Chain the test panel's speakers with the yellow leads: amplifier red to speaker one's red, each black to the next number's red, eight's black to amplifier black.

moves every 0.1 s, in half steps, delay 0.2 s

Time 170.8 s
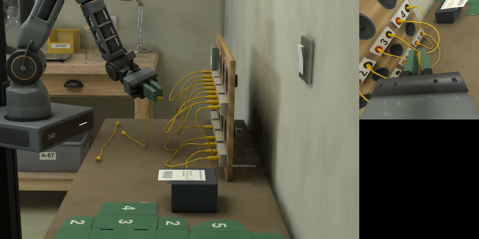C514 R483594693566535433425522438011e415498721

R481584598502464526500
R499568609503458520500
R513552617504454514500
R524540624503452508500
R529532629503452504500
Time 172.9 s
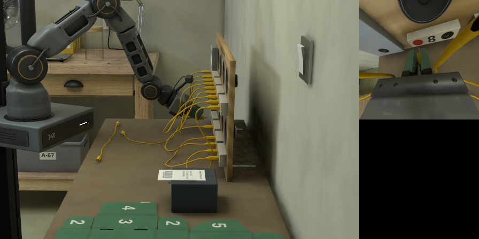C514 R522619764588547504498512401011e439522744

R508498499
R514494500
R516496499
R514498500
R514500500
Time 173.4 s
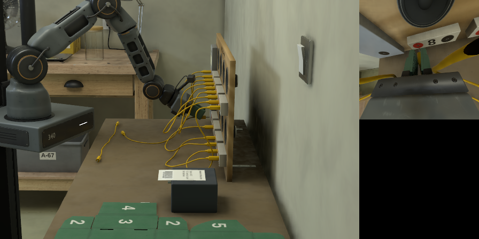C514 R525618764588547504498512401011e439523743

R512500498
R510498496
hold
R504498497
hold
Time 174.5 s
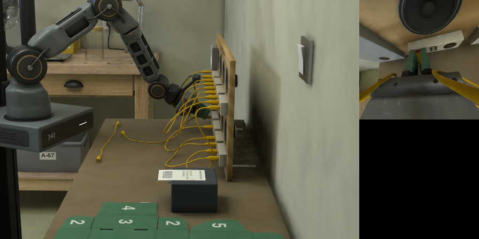C514 R529618764587549505498512401011e441524743

R506498497
hold
hold
R504498497500502498512
R502498498
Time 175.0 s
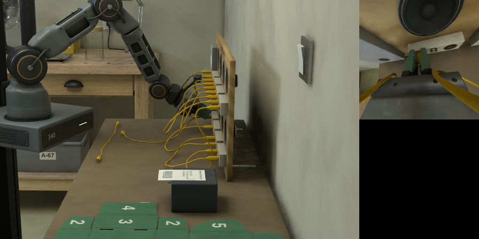C514 R529618764587548505498513401011e441524743

hold
hold
hold
hold
hold
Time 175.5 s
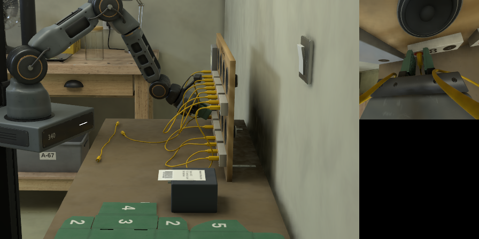C514 R529618763588548504498513401023e441524743

hold
hold
hold
R498500500
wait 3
R486494500
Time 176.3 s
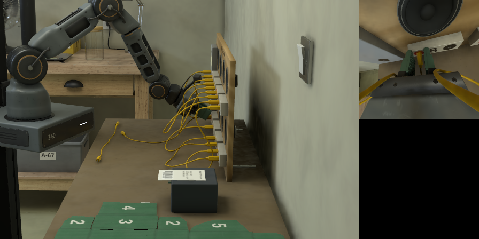C514 R529618764588548504498512401023e441524743

R467490499
R441484501
R419484501
R407486501
R409492498
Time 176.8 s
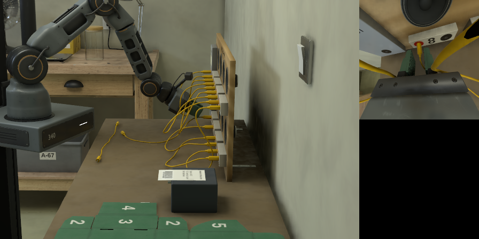C514 R514615764588548504498513401023e435518743

R429496499
R453498499
R479500497
R494500499
hold
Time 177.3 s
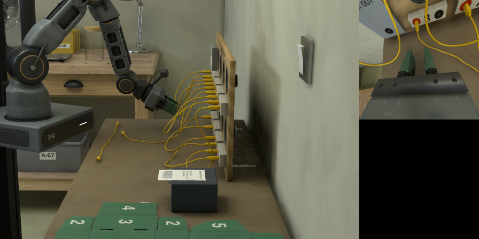C514 R500614764588548504498513401023e428512745

hold
hold
hold
hold
hold
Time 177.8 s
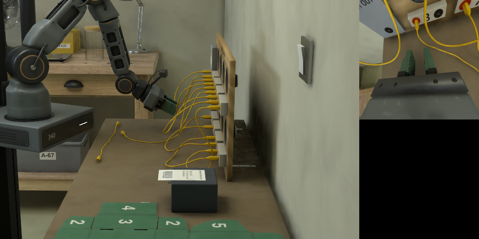C514 R500614764588548504498513401023e428512745

hold
R498500500
R482500501
R464500500500502500500
R444498493504510499500
R435498484508522501500
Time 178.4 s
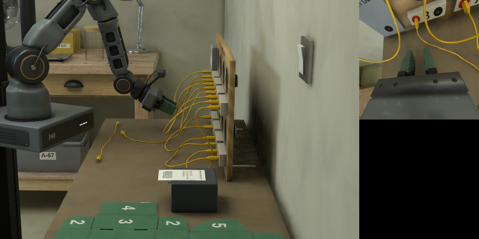C514 R494614764588548503496513401023e426511746

R446498468514540502500
R466500453521558503500
R475502447525568504500
R477502447529574503500
R476504451531576503500
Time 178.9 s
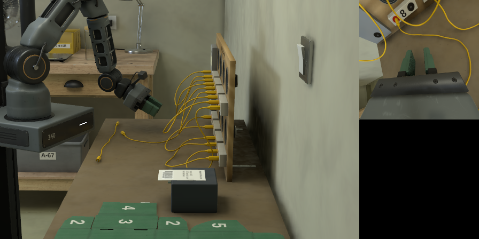C514 R483614754582551476457527414023e420508749

R473506456531578501500
R471504460530582499500
R470504464530584499500
R468504467530584499500
R469502469530586499500
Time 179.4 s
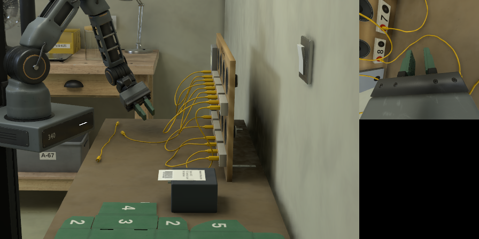C514 R474615741544566440412545485023e420508747

R469502472529586502500
R470502478527586504500
R469502483527586506500
R469502485525586506500
R472502490526586508500
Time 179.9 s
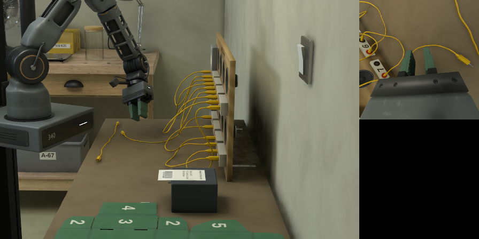C514 R465616734492583445433536565023e424507740

R475502496528586512500
R477502498529586514500
R480502501527584516500
R483502505527584518500
R487500508529584520500
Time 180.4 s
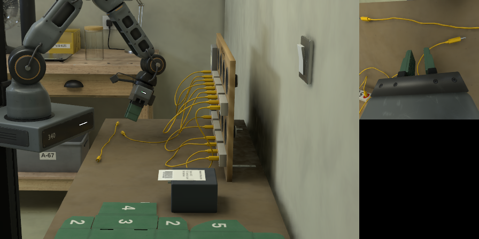C514 R459616734456589486494512599023e429507728

R491498507530582524500
R493500509530582526500
R496502513531582528500
R500500514531578529500
R504504515529572528500
